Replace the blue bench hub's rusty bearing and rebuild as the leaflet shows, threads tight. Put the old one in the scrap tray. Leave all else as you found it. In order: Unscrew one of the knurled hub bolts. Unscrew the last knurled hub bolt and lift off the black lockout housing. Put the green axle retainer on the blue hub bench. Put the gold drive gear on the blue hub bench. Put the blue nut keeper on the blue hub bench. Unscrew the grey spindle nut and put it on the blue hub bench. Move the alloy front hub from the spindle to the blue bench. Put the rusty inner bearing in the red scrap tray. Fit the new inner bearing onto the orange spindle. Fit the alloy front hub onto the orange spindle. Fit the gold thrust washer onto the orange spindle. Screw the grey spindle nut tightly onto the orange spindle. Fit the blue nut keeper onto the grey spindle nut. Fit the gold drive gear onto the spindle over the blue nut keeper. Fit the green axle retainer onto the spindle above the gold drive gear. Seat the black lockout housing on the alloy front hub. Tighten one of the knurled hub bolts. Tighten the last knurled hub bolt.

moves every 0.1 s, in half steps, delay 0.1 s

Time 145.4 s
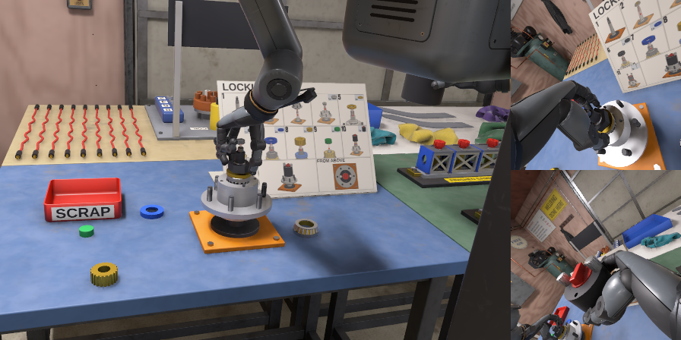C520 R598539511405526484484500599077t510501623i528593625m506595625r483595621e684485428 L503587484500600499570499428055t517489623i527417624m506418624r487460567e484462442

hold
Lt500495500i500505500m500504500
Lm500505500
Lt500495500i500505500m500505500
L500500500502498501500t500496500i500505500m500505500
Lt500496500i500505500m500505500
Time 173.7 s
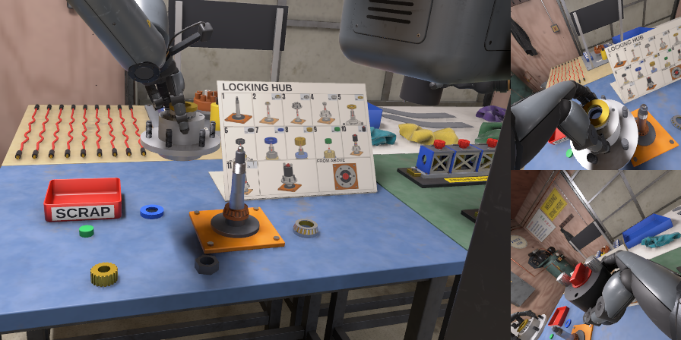C520 R597540512405526484484500599077t510501623i528593625m506595624r483596621e684485428 L472563470532594510531500405075t513499624i528408625m506407625r486457556e444467370

L445540466
L457548474
L470554480
L485556487
L495556493
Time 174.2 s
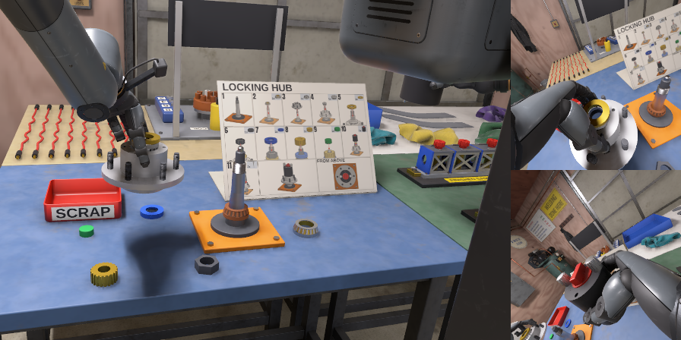C520 R597540512405526484484500599077t510501623i528593625m506595624r483596621e684485428 L458578463532594509530499405075t512499624i528408625m506407625r486457556e445478365

L500556497
L500556497
L500554497
L500550497
L501538498
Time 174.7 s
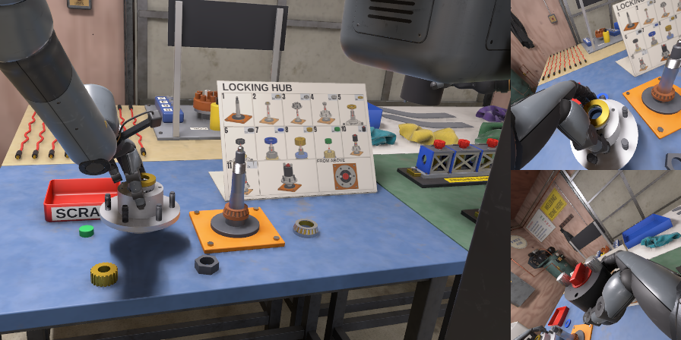C520 R597540512405526484484500599077t510501623i528593625m506595624r483596621e684485428 L457598462532594509530499405075t512499624i528408625m506407625r486457556e448497365

L503522497
L503508497
L501502496
L500498497
L500496497
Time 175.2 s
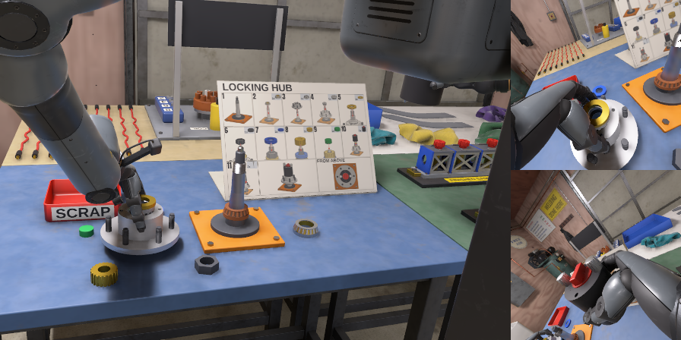C520 R597540512405526484484500599077t510501623i528593625m506595624r483596621e684485428 L457608463532594509530499405075t512499624i528408625m506407625r486457556e451506366

L501496496
hold
hold
L501504496t503472499i499514500m500514498
L501502496t500494501i500503500m500503500
L502500494t499500500i500499500m500499500
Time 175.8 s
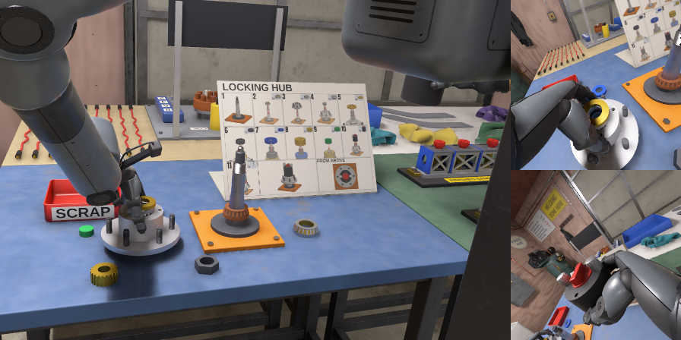C520 R597540511405526484484500599077t510501623i528593625m506595624r483596621e684485428 L457609463532594510530499405075t514500624i528408625m506408625r486457556e451507367

L501498496t500501500i500499500m500499500
L501494496t500501500i500498500m500498500
L500486497t500502500i500498500m500498500
L500468497t501506500i500496501m500491500r500501502
L501454496t503511498i501491499m500490500r500501505
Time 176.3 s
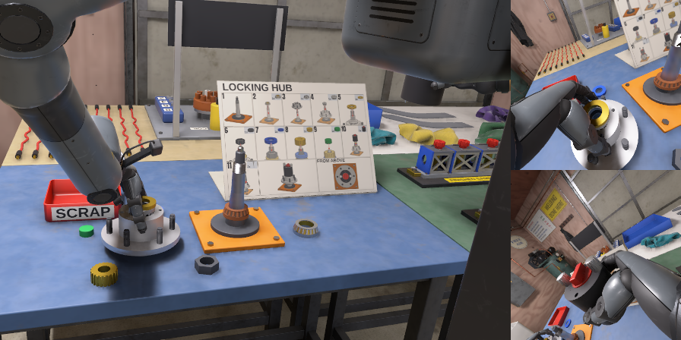C520 R598540511405526484484500599077t510501623i528593625m506595624r483596621e684485428 L457608463532594510530500405081t513503624i528405625m506404625r486457556e451506366

L503448497t503508499r500501505
L504446501t503504499r500501505
L515452507501494498500r500501505
L531460513503488497500r500501505
L554464522504480495500r500501504e499496502
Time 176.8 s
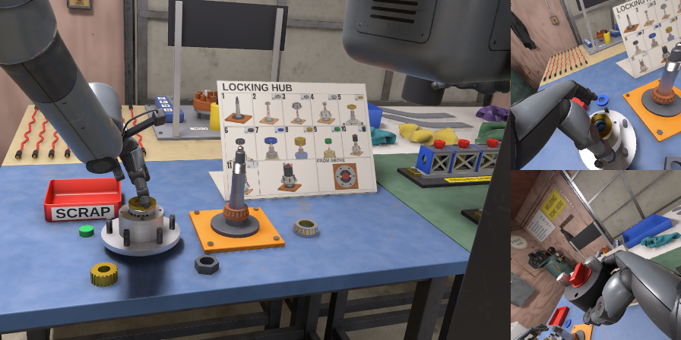C520 R598540511405526484484500599077t510501623i528593625m506595624r483596621e684485428 L459594463532594511532500405096t516511622i529398625m506395625r487459563e447495364

L572462532504474493500e502510507
L583458538504472493500e505522509
L586458538504472493500e507530516
L586458538505470494500e508534525
L584458537505470494500e512540536
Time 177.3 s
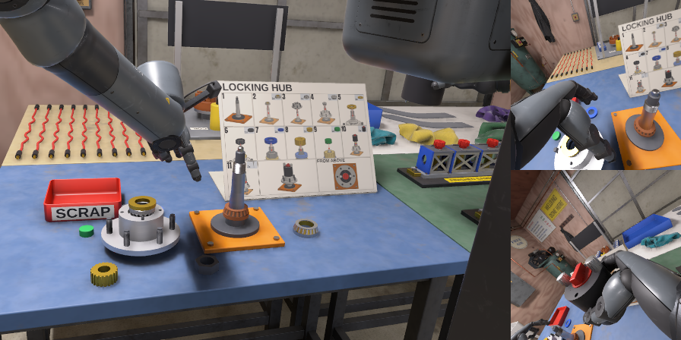C520 R598540511405526484484500599077t510501623i528593625m506595624r483596621e684485428 L478583473533592521554500416096t517511622i529398625m506395625r487460567e448499366

L583458538505470494500e515546544
L578464534505472494500e521550549
L562486526504478495500
L540512518503486497500
L519538508501494498500
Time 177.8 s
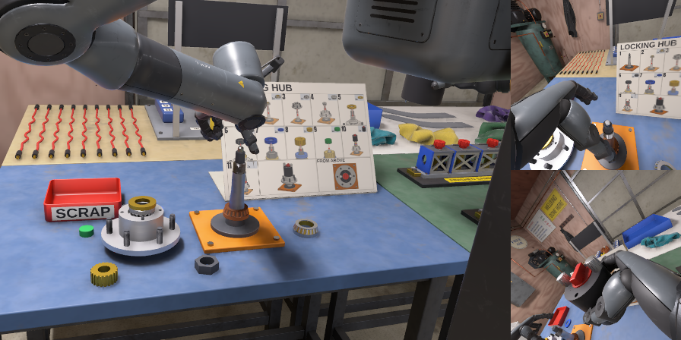C520 R598540511405526484484500599077t510501623i528593625m506595624r483596621e684485428 L500574483531589534574500433096t517511622i529398625m506395625r487460567e453511377

L504556498
L498564496e516524503
L498564496e517524504
L498562499e519526503
L500562497e522526502
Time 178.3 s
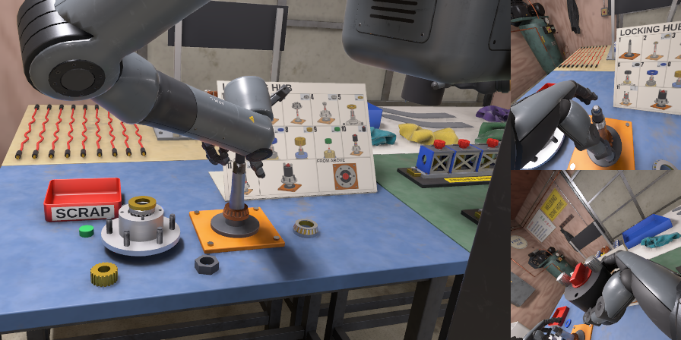C520 R598539511405526484484500599077t510501623i528593625m506595624r483596621e684485428 L502589484531588535576500435096t517511622i529398625m506395625r487460567e459520380

L500562497e522526502
L500562497e523526504
L498560496e525526505
L498554496e523524504
L500538497e517518504
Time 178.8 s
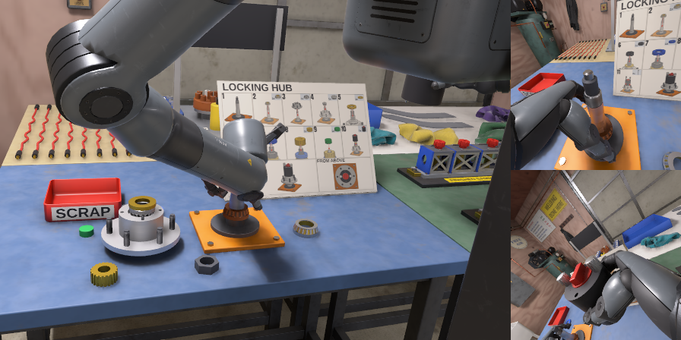C520 R598539511405526484484500599077t510501623i528593625m506595624r483596621e684485428 L502606484531588535576500434096t517511622i529398625m506395625r487460567e465527381

L500524497e510510503
L498510499
hold
hold
L502496501
L503494503
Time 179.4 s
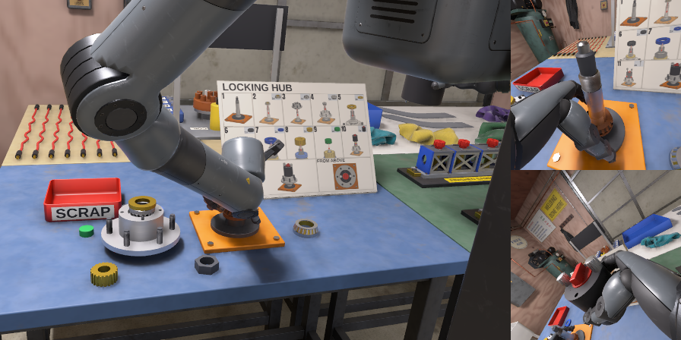C520 R598540511405526484484500599077t510501623i528593625m506595624r483596621e684485428 L502612484531588535576500435096t517511622i529397625m506395625r487460567e467529381

L503494500
hold
hold
Lt500492501i500501500m500502499
Lt500490501i500504500m500504499
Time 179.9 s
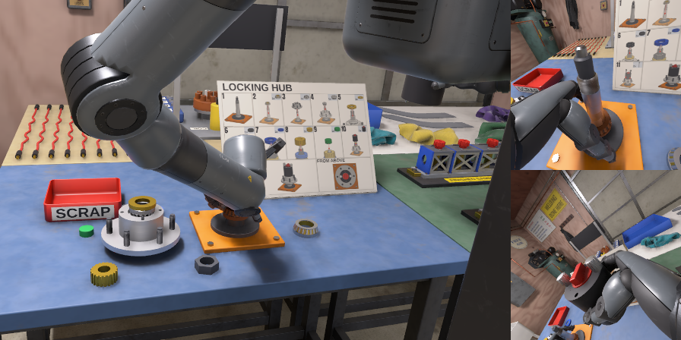C520 R598540511405526484484500599077t510501623i528593625m506595624r483596621e684485428 L503612485531588535576500434096t517511622i529397625m506395625r487460567e467529382

Lt500491501i500503500m500504500
Lt500493500i500501499m500506500
Lt500493500i500498498m500506500
Lt500493500i500497498m500505500
Lt500493500i500496498m500505500
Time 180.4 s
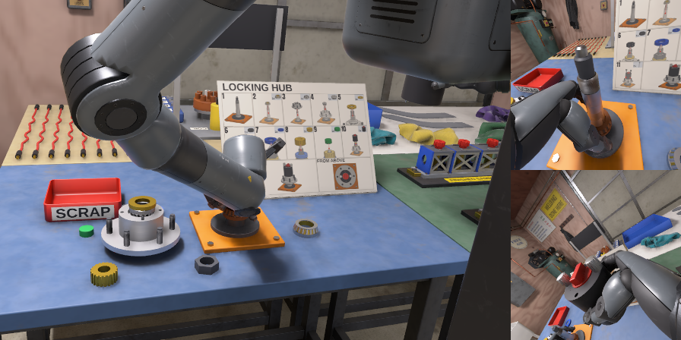C520 R598540511405526484484500599077t510501623i528593625m506595624r483596621e684485428 L503612485531588535576500435077t517498623i528406627m506403624r487460567e467529382

Lt500493500i500496498m500505500
Lt500494500i500496498m500505500
Lt500495500i501492498m500505500
Lt500496500m500505500
Lt500496500m500505500
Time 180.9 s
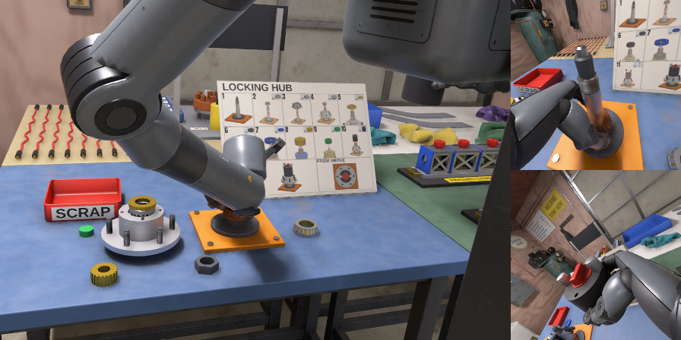C520 R598539511405526484484500599077t510501623i528593625m506595624r483596621e684485428 L503612485531588535576500435066t517489623i528403626m506410624r487460567e467529382

Lt500496500m500505500
Lt500501500m500505500
Li500499500m500505500
Lm500505500
Lm500505500
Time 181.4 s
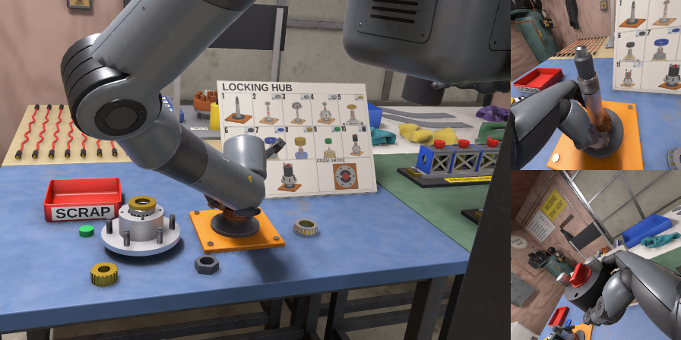C520 R598539511405526484484500599077t510501623i528593625m506595624r483596621e684485428 L503612485531588535576500435064t517488623i529398625m506417624r487460567e467529382

Lt500501500m500505500
Lm500505500
Lt500499500i500499500m500501500
Lt501485499i500507502m500506499r500500498
Lt502469494i499515503m500513496r500500497
Lt503460489i499521503m500519494
Lt503464490i499516502m500520494r500500497
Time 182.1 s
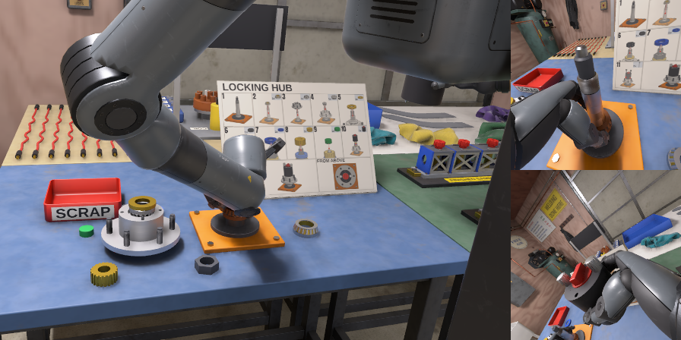C520 R598539511405526484484500599077t510501623i528593625m506595624r483596621e684485428 L503612485531588535576500434055t517485623i528405627m506421625r487460565e467529382

L496498502t502465489i499511499m500524492r500500497
Li500507498m500527492
Lt502465488r500500497
Li500504499
L496492502
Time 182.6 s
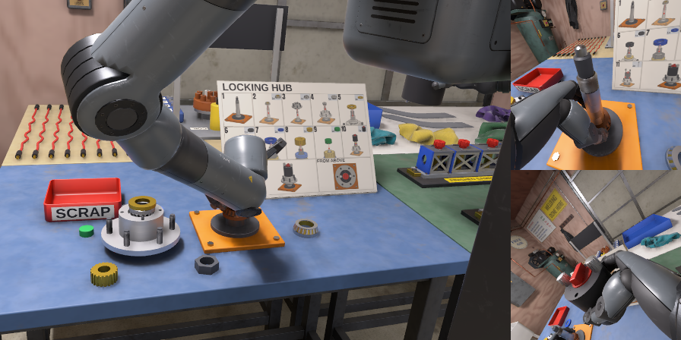C520 R598539511405526484484500599077t510501623i528593625m506595624r483596621e684485428 L503612484531588535575500434045t517481623i526420627m506420625r487460561e467529382

L496486502t503464488m500527491r500499497
L495480503
L495472503
L496468502
L496468502i500503500m500528491r500499499
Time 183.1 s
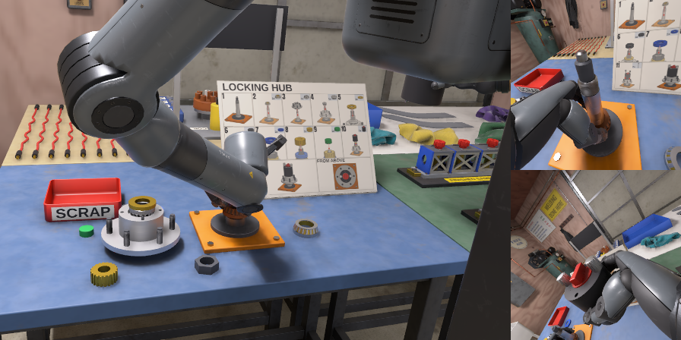C520 R598540512405526484484500599077t510501623i528593625m506595624r483596621e684485428 L503610484531589534575499434045t517481623i526421627m506419625r487459557e467529381

L495470503
L495472503
L494464500
L494458500e486484501
L496446499e480478502
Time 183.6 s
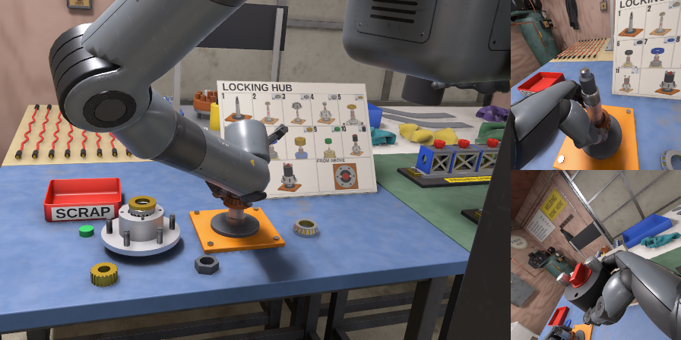C520 R598540512405526484484500599077t510501623i528593625m506595624r483596621e684485428 L503604485531589535576499434044t517481623i526421627m506419625r486458556e465527380

L496434499e477474499
L499420502e474468499
L500414500e473464501
L500410500e475464502
L498410499e476464501
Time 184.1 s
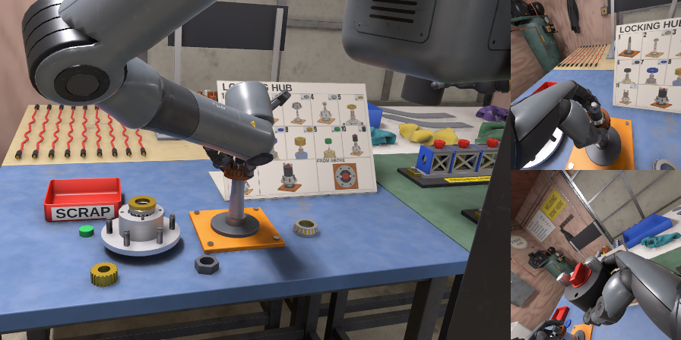C520 R598540511405526484484500599077t510501623i528593625m506595624r483596621e684485428 L503587485531588535576499435044t517481623i526421627m506419625r486458556e458519380

L500412497e477462502
L501414498e481464505
L501414498e482464506
L500418497e483466504
L500422497m500529490e485466506
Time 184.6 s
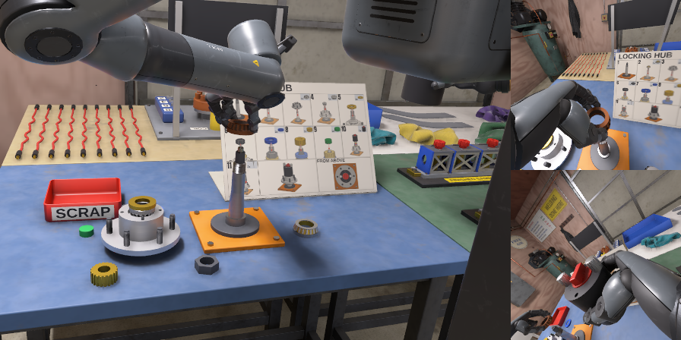C520 R598540511405526484484500599077t510501623i528593625m506595624r483596621e684485428 L503563485531588535576500435044t517481623i526420627m506419626r486458556e452509380

L500432497e489472507
L500450497e493480505
L500468497e496488505
L500486497e497492503
hold
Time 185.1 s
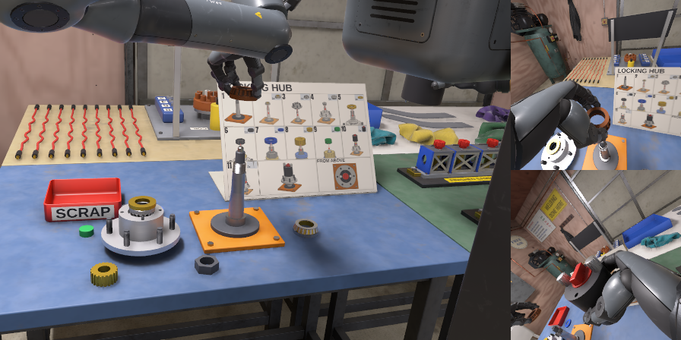C520 R598540511405526484484500599077t510501623i528593625m506595624r483596621e684485428 L503548485531588535576500435044t517481623i526420627m506419625r486458556e449503381

L500498497
L500498497
hold
R500504497e502504501 L500508497e500508500
R500520497e502520501 L500524497e500526500
R501536498e500536500 L500538497e500540500
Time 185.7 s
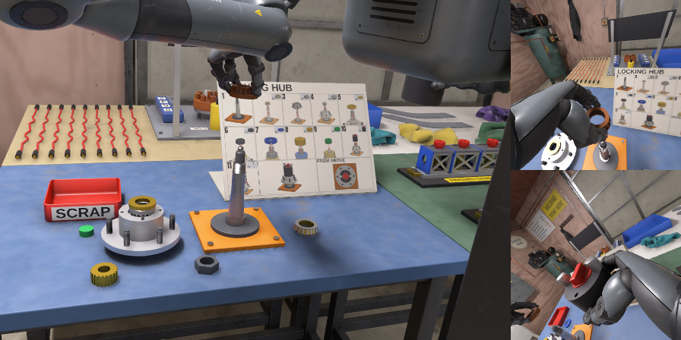C520 R598540511405526484484500599077t510501623i528593625m506595624r483596621e684485428 L503548485531588535576500435044t517481623i526420627m506419625r486458556e449503381

R501544498e500544500 L498546499e501544498
R500544497e499542502 L500546497e501542498
R500536497e500538500 L500540497e500540500
R500534497e500538500 L500536497e500540500
R500528497e501532498 L498530496m500529489e499536502
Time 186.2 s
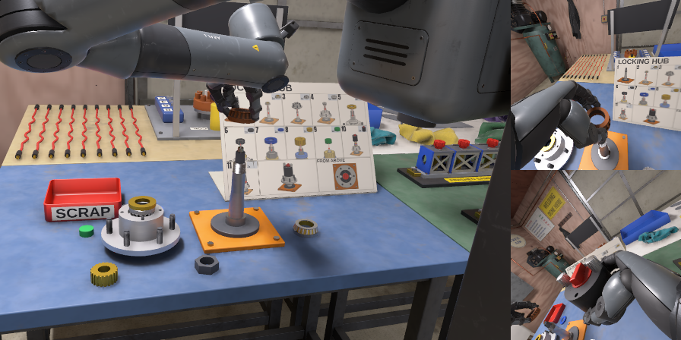C520 R598553511405526484484500599077t510501623i528593625m506595624r483596621e684497428 L503561485531588535576500435044t517481623i526420627m506419625r486458556e449514381

R500514497e501520496 L498518496e497526500
L500502497e499512502
Ri498476500m499486500r501494501 L500496497e500500503
Le502498501
hold
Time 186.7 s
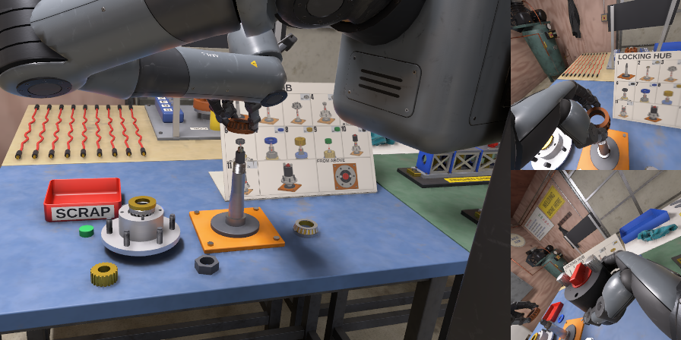C520 R598557511405526484484500599077t510501623i528593625m506595625r483596621e684502428 L503565485531588535576500435044t517481623i526420627m506419625r486458556e449520381

hold
L494502498
L487504500
L473510501
L458518504
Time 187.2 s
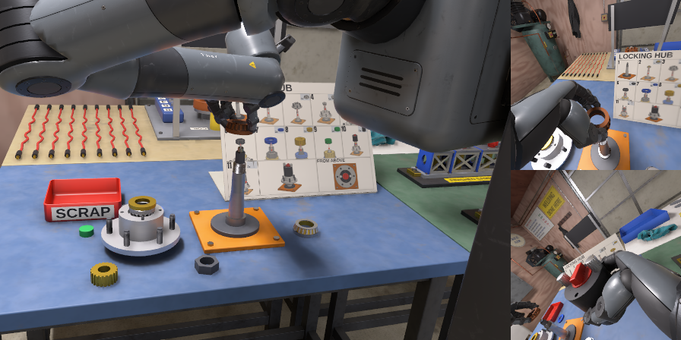C520 R598557511405526484484500599077t510501623i528593625m506595625r483596621e684502428 L501566485531588535576500435044t517481623i526420627m506419625r486458556e449520380

L441528508
L426536511e495488478
L414540512e495486481
L409542512e497490485
L410542514e499496492
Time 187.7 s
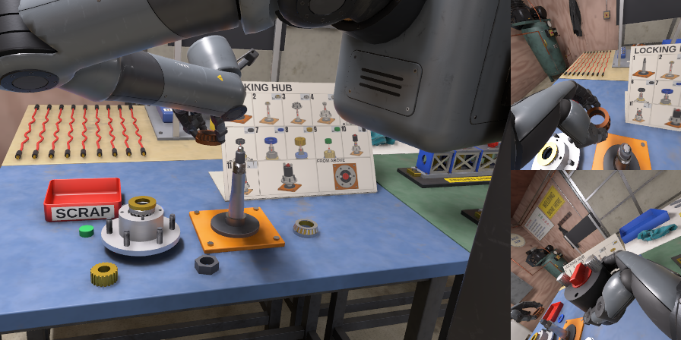C520 R598557511405526484484500599077t510501623i528593625m506595625r483596621e684502428 L484574488531589535576499434044t517481623i526420627m506419625r486458556e448517375

L410542514e500500497
L410542514e500502503
L410542514502498501500e502506507
L410540514e503506513
L412540512e503508518
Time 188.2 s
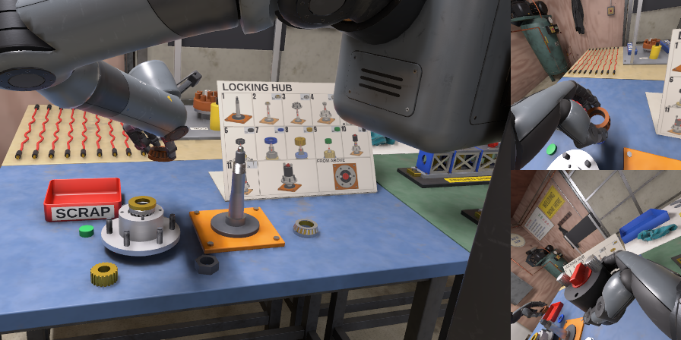C520 R598557511405526484484500599077t510501623i528593625m506595625r483596621e684502428 L460587493531588535576500435044t517481623i526420627m506419625r486458556e448517375

L410540514e504510527
L410542514e506512534
L412542512e506510539
L414540512i500503500m500530488e507510548
L424536512e510508550
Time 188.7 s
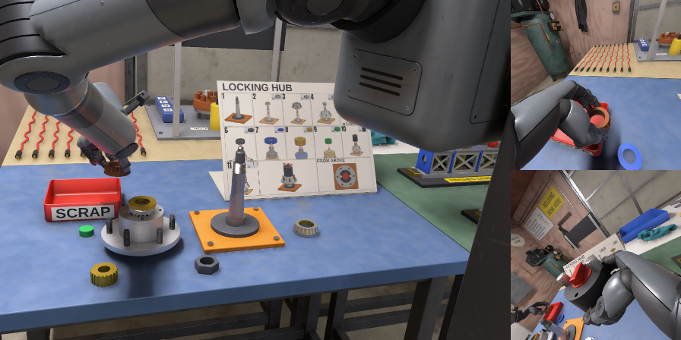C520 R598557511405526484484500599077t510501623i528593625m506595625r483596621e684502428 L437598497531588535576500435044t517481623i526420627m506419625r486458556e449519383

L440528510e510504547
L456518505e508502538
L472510502e506502524
L486502501e503502515
L494500498e500500506
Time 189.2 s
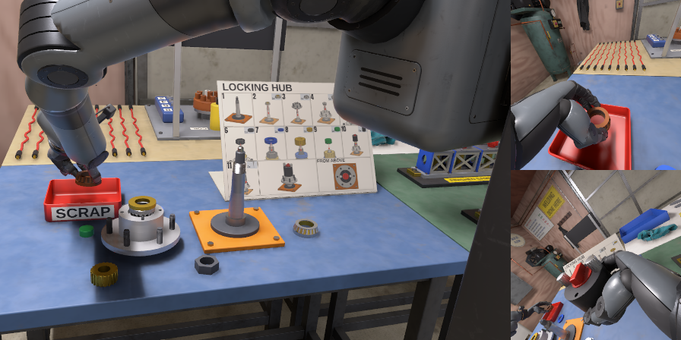C520 R597557512405526484484500599077t510501623i528593625m506595625r483596621e684502428 L420607500531588535576500435044t517481623i526420627m506419625r486458556e451520394

Le499500504
L500498497
hold
hold
L500502497
L501508496
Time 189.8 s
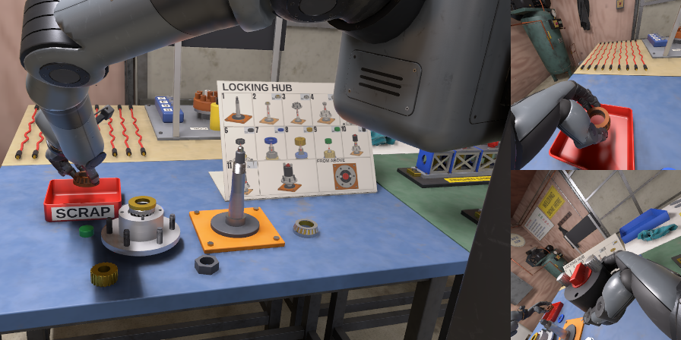C520 R598557511405526484484500599077t510501623i528593625m506595625r483596621e684502428 L419607500530589535576500435044t517481623i526420627m506419625r486458556e451520395

L502520494
L501532496
L500538497
L500534497
L500526497
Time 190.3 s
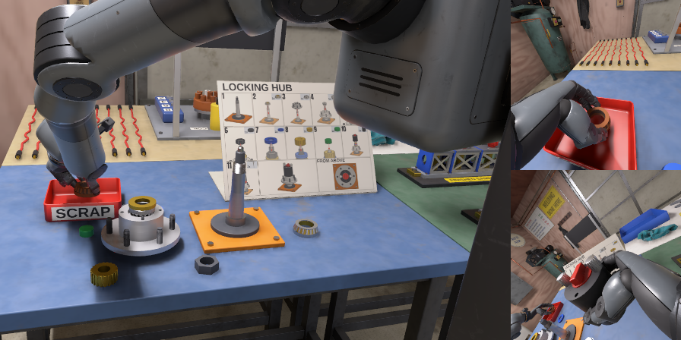C520 R598557511405526484484500599077t510501623i528593625m506595625r483596621e684502428 L420613500530589535576500435044t517481623i526420627m506419625r486458556e454525397

L500516497
L500510497
L500508497
hold
L498500499
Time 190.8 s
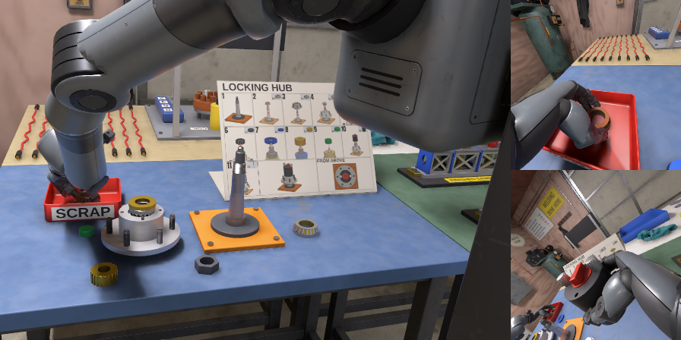C520 R598557511405526484484500599077t510501623i528593625m506595625r483596621e684502428 L420619500530589535576500435044t517481623i526420627m506419625r486458556e457528400

hold
hold
hold
L500500497
L500502497
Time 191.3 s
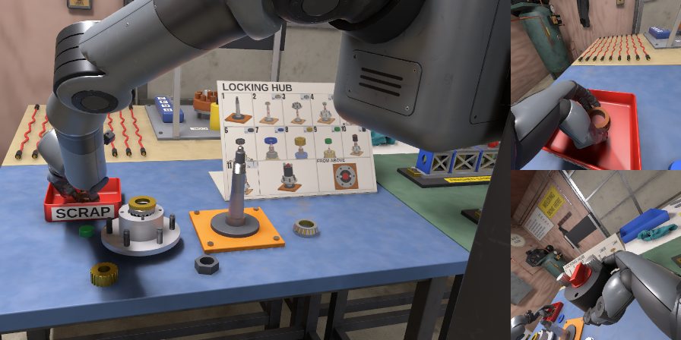C520 R598557511405526484484500599077t510501623i528593625m506595625r483596621e684502428 L419620500530589535576500435044t517481623i526420627m506419625r486458556e458528400

L500504497
L500506497
L500494497
hold
hold
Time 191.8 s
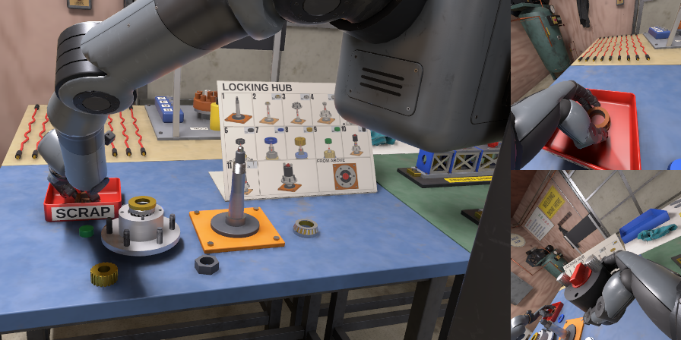C520 R598557511405526484484500599077t510501623i528593625m506595625r483596621e684502428 L419620500530589535576500435045t517481623i526420627m506419625r486458556e458529400

hold
hold
hold
L500494497
hold
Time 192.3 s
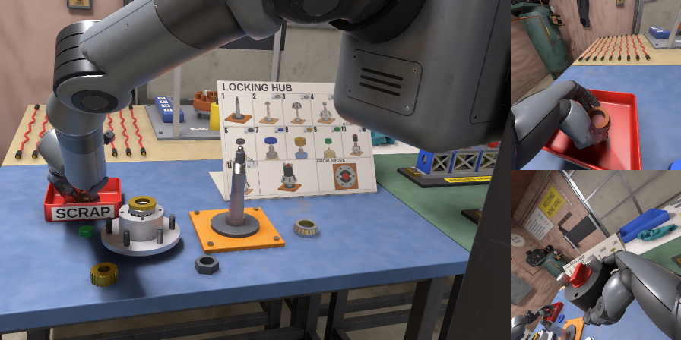C520 R598557511405526484484500599077t510501623i528593625m506595625r483596621e684502428 L419620500530589535576500435045t517481623i526420627m506419625r486458556e458528400

hold
hold
L500502497t501474493i500502500m500521493
L501502498t500492499i500501500m500507499
Lt500501500i500499500m500499500
L501500498t500501500i500498500
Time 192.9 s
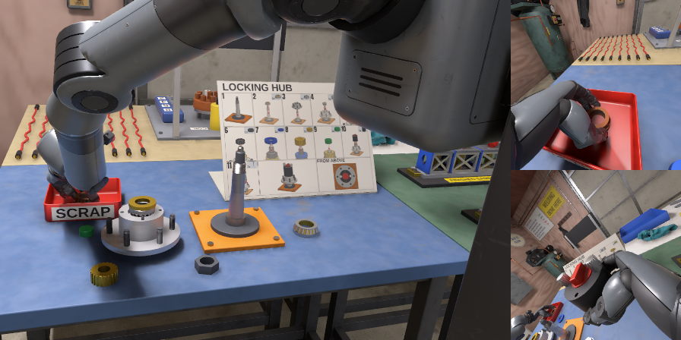C520 R598557511405526484484500599077t510501623i528593625m506595625r483596621e684502428 L419620500530589535576500435045t517481623i527420627m506418625r486458556e458528400

Lt500501500i500497500m500499500
Lt500502500i500497500m500498500
Lt500507500i501495499m500494500r500501502
L498498499t500509500i501495498m500492499r500501505
L498496499t500506500i500498498m500495499r500502507
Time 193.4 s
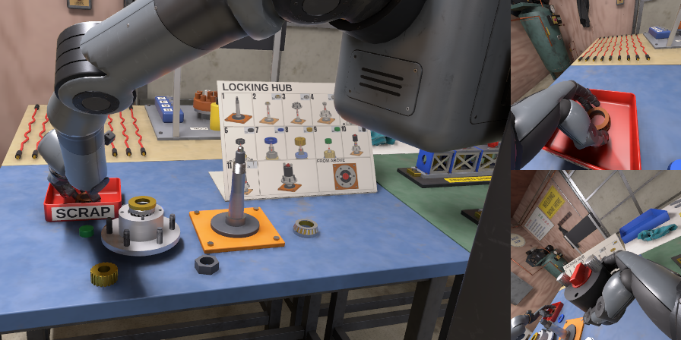C520 R598557511405526484484500599077t510501623i528593625m506595625r483596621e684502428 L420620500530589535576500435056t517487623i527415626m506413625r487458557e458529400

L500490497t500502500i500501499m500499500r500502506
L500482497t500499500i500503500m500503500r500501505
L500470497m500504500
L500462497i500502500m500505500r500499502
L500468497501500498500m500505500
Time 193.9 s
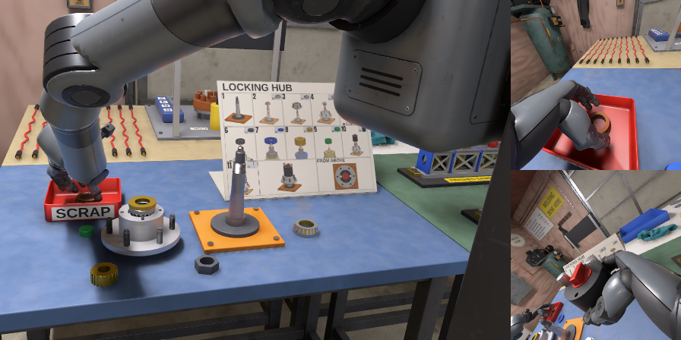C520 R598557511405526484484500599077t510501623i528593625m506595625r483596621e684502428 L419616500530589535576500435059t517490623i527416625m506412625r487460565e456526398

L501480498r500500501
L501490498
L498496499
Rt510543496i498476499m499486499r500495500
hold
